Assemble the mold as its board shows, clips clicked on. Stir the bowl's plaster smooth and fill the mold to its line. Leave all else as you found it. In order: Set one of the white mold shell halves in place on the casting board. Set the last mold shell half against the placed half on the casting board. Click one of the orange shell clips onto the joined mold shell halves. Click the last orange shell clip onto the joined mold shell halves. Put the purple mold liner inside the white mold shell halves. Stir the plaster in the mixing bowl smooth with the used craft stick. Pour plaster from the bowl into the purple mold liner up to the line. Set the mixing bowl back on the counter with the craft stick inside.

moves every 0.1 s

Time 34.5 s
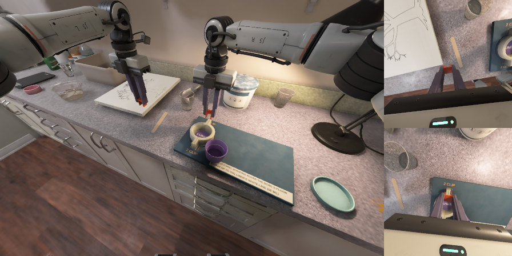C545 R523583355500600499588500453024e576517302 L454575367500600500589500454024e423516300 E500545

R500508500
hold
hold
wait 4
R500502500
R501504501
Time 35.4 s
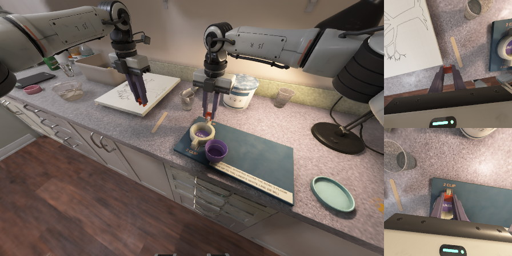C545 R523585355500600500588500453024e577518303 L454575367500600499589500454024e423516300 E500545

R501505501
R501505500
R500506500
R500506500
R500505500
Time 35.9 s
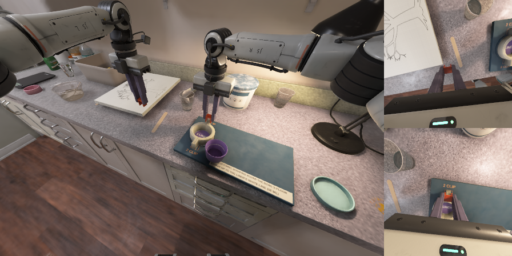C545 R523588355500600500588500453024e577519303 L454575367500600499589500454024e423516300 E500545

R500505500
R500505500
R500505500
R500505500
R500505500
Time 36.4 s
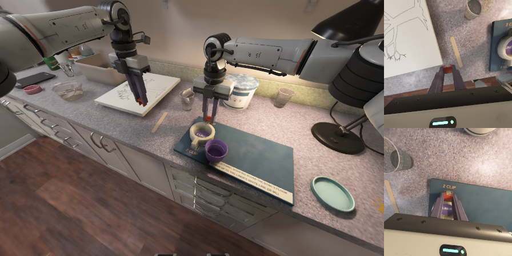C545 R523591355500600500588500453024e577521303 L454575367500600499589500454024e423516300 E500545

R500505500
R500505500
R500506500
R499505500
R500506500
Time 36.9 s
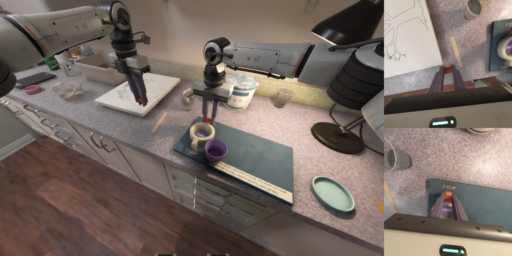C545 R523593356500600500588500453024e578522304 L454575367500600500589500454024e423516300 E500545

R500508500
R500510500
R500511500
hold
hold
R500512500
R500513500
R500514500
R500516500
hold
R500517500
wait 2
R500518500
R500519500
R500520500
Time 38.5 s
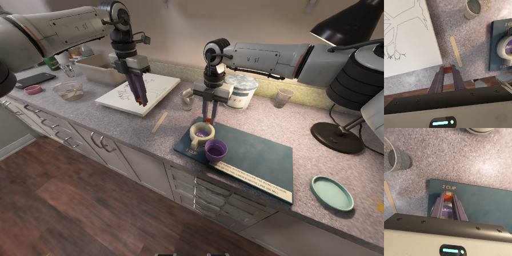C545 R523593356500600501588500453024e578522304 L454575367500600500589500454024e423516300 E500545

R500522500
hold
R500522500
hold
hold
R500512500
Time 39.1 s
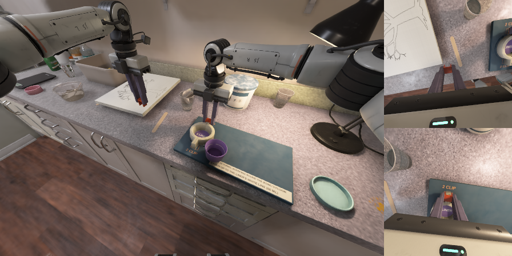C545 R524594356500600501588500453024e578523305 L454575367500600500589500454024e423516301 E500545

R500503500499499500516
R499501500
hold
R500500500
R500498500 L502500499
